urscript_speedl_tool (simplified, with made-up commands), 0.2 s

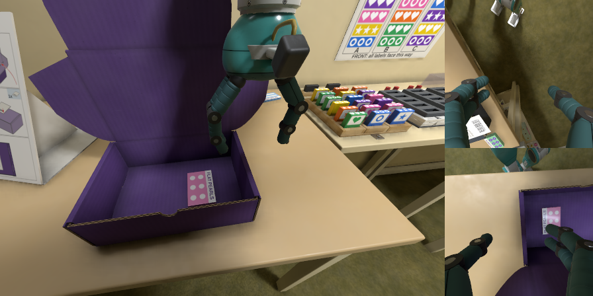R 47 154 195, 1 99 -11, -99 0 -13, 81, tips 0 -50 146, 12 49 146, -12 48 147. L -390 110 -139, 1 100 -3, -30 -2 -95, 90, tips 0 54 146, 12 -53 146, -12 -54 146. Base. Head -42 42. Camera 1036, 0 67 74, 100 0 0

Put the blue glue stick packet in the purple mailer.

right: speedl(in_tool([-0.007, -0.290, 0.011, -0.02, 0.29, 0.00]), a=5)
right: rq_move(89)
right: set_thumb([0.000, 0.000, 0.000])
right: set_index([0.000, 0.000, 0.000])
right: set_middle([0.000, 0.000, 0.000])
left: speedl(in_tool([0.000, 0.000, 0.000, 0.00, 0.00, 0.00]), a=5)
left: rq_move(72)
left: set_thumb([0.000, 0.000, 0.000])
left: set_index([0.000, 0.000, 0.000])
left: set_middle([0.000, 0.000, 0.000])
set_base([0.000, 0.000, 0.00])
set_head([0.00, 0.00])
